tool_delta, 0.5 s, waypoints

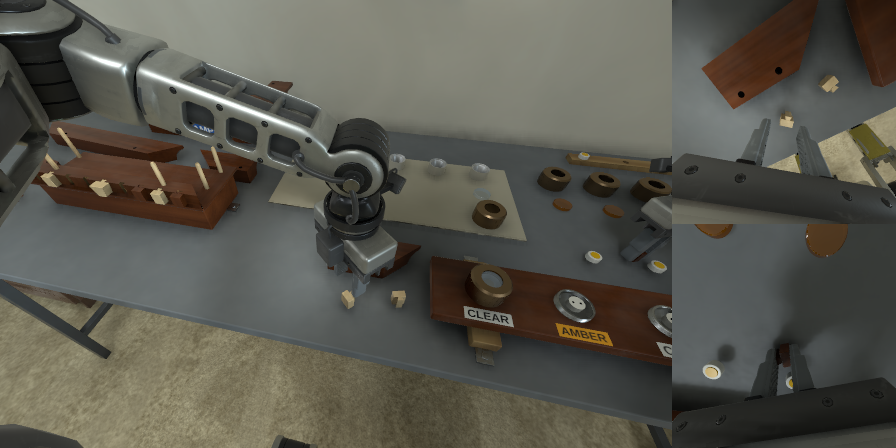R 551 412 327, 0 100 0, 99 0 17, 16. L 20 365 241, 0 100 0, 56 0 -83, 35. Base. Head 12 46. Camera 1230, 0 72 70, 100 0 0

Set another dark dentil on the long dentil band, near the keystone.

R500499499500500500484 L504506503500500502500 B500500500
